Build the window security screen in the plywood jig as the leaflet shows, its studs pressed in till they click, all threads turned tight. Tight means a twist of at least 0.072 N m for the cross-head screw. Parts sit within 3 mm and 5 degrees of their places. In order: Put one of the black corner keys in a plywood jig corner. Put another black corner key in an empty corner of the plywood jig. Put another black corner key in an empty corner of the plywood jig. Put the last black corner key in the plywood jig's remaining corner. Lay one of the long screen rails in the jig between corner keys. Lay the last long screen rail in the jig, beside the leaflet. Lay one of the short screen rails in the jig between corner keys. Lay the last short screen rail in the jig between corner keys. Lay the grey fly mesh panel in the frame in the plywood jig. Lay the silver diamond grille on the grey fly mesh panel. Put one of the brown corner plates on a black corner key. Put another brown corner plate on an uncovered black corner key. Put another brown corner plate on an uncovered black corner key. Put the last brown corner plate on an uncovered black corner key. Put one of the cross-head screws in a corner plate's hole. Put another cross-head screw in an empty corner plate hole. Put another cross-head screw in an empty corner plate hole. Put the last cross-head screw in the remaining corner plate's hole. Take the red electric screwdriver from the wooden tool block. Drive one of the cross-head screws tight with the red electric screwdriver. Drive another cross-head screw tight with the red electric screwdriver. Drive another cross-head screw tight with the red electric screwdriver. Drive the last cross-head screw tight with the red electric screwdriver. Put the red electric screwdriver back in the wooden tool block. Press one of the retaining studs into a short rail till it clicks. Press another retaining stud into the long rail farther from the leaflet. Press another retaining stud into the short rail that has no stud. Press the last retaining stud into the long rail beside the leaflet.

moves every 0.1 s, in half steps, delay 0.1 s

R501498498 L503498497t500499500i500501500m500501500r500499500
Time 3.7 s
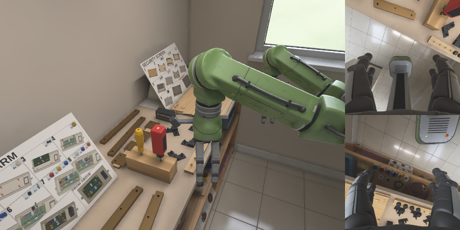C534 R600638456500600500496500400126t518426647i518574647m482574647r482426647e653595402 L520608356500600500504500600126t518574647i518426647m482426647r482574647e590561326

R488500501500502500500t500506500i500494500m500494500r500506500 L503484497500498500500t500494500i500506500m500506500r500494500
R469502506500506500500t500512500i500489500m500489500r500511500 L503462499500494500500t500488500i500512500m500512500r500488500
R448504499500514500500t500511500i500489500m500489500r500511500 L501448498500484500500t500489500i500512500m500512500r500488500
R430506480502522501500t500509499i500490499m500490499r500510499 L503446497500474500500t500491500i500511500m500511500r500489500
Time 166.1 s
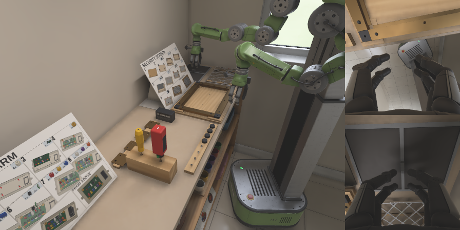C534 R543657642500600500544500590021t518481646i518518646m482519646r482481646e600585591 L583646498500600500560500580055t518535646i518465646m482465646r482536646e643598450

R501526498
R502518496
R502514496
R503510497
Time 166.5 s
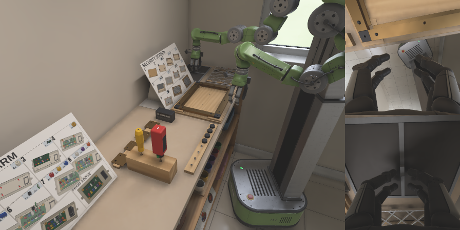C534 R543663642500600500544500590021t518481646i518518646m482519646r482481646e599587591 L583646498500600500560500580055t518535646i518465646m482465646r482536646e643598450

R503504499
R503502499
R501500498
hold
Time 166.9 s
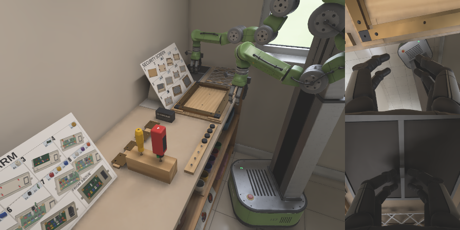C534 R543664642500600500544500590021t518481646i518518646m482519646r482481646e599587591 L583646498500600500560500580055t518535646i518465646m482465646r482536646e643598450

hold
Rt500502500i500498500m500498500r500502500
Rt500505500i500496500m500495500r500504500
hold
Rt500505500i500496500m500495500r500504500
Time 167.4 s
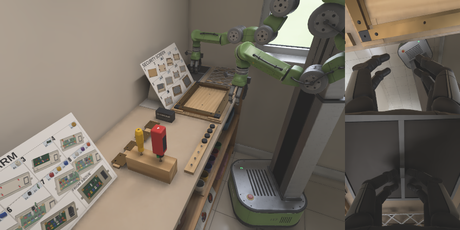C534 R543664642500600500544500590015t518485646i518516646m482515646r482484646e599587591 L583646498500600500560500580055t518535646i518465646m482465646r482536646e643598450

Rt500505500i500496500m500495500r500504500
Ri500496500m500495500r500504500
Rt500505500i500496500m500495500r500504500
Rt500499500i500501500m500495500r500504500
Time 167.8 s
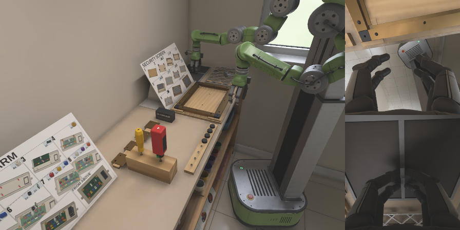C534 R543664642500600500544500590007t518489647i518513647m482510647r482489646e599587591 L583646498500600500560500580055t518535646i518465646m482465646r482536646e643598450

Rt500499500i500501500m500495500r500504500
Rm500495500r500504500
Rr500504500
Rt500502499i500498499m500498499r500501499
Rt500512495i500484493m500485492r500515493
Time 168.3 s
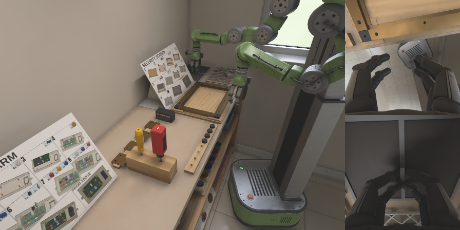C534 R543664642500600500544500590009t518488647i518513647m482506647r482492647e599587591 L583646498500600500560500580055t518535646i518465646m482465646r482536646e643598450

Rt500521489i500471484m500472482r500528483
Rt500526485i500464477m500465474r500535476
Ri500465478
Rm500466476
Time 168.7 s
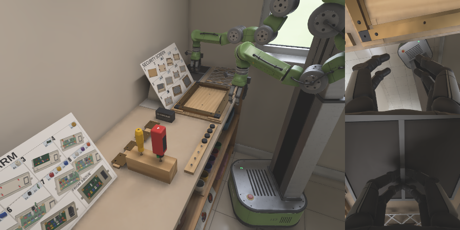C534 R543664642500600500544500590003t518491646i518511645m482504645r482494645e599587591 L583646498500600500560500580055t518535646i518465646m482465646r482536646e643598450

Rt500524486
hold
R503496499
R503484499 L506500496
R503470497 L507498494
R509458495 L507498494
R519452493500502500500
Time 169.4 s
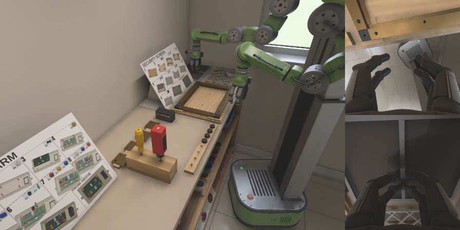C534 R543660642500600500544500590003t518491646i518511645m482504645r482494645e600586590 L584646497500600500560500580055t518535646i518465646m482465646r482536646e644597450

R531448490500504500500
R541446488500504500500
R547442484500504500500
R549438478498504499500
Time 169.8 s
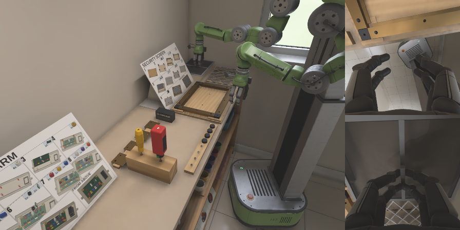C534 R550649640499600501546500589003t518491646i518511645m482504645r482494645e608584585 L584646497500600500560500580055t518535646i518465646m482465646r482536646e643597450

R549436474498506499500
R546436470499506497500e532488473
R542438466499502497500e528496473
R536444464498496499500e524498476
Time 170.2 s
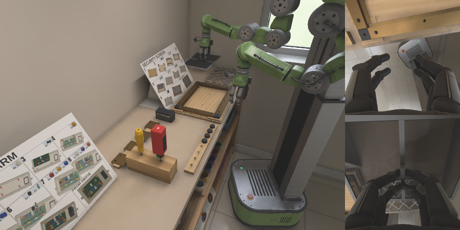C534 R559636634499600501549500587003t518491646i518511645m482504645r482494645e615582579 L584646497500600500560500580055t518535646i518465646m482465646r482536646e643598450

R524464471498488499500e514506484 Le500498500
R514484482499482497500
R508492486499476497500
R505492485498474499500
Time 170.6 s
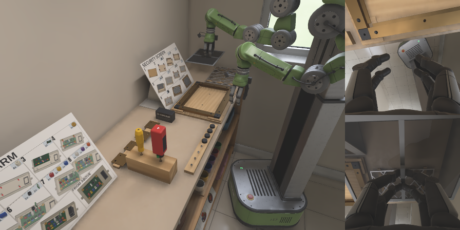C534 R564630629500600501540499592003t518491646i518511645m482504645r482494645e618583576 L584646497500600500560500580055t518535646i518465646m482465646r482536646e643597450

R505494480498470499500
R506492476498466499500
R507492475500464500500
R504492476500466500500
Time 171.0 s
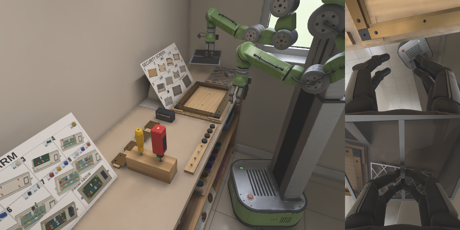C534 R565628625500600500517500599003t518491646i518511645m482504645r482494645e620584573 L584646497500600500560500580055t518535646i518465646m482465646r482536646e643597450

R503494475500466500500
R503492475500464500500
R504494476500464500500e503498493 Le500510500
R504494477498466499500
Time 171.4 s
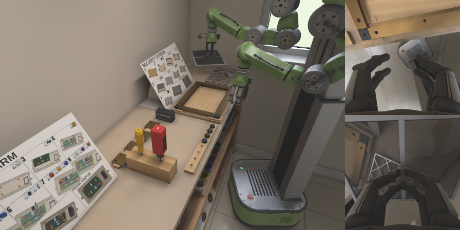C534 R565627620500600501490499600003t518491646i518511645m482504645r482494645e622584570 L584646497500600500560500580055t518535646i518465646m482465646r482536646e643598450

R504494476500466500500
R504492476500466500500
R504494476498466499500
R504494477500466500500
